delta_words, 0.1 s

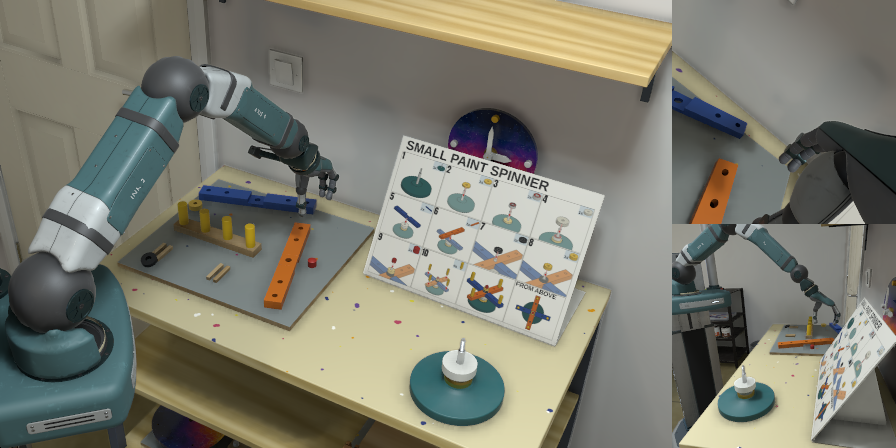R -27 1000 1508, -1 100 0, 55 1 84, 67, tips 15 6 124, 21 87 125, 4 87 126. Camera 1135, 1 57 82, 100 -2 0

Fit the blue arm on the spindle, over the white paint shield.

R left 32 down 9 away 47 ccw 4 open 1t500500500m500501500
